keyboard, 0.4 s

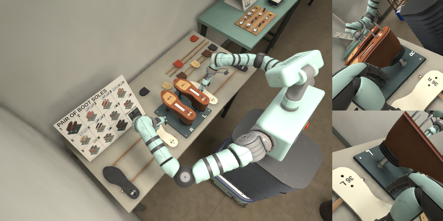R 238 1103 752, 0 100 0, -69 0 -73, 65, tips 13 0 104, 18 78 106, 4 79 105. L -37 1023 448, 0 100 0, -68 0 -73, 63, tips 13 -1 105, 18 -77 105, 3 -77 105. Base. Camera 1158, 0 88 47, 100 1 0

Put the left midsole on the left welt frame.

R> a1 f23
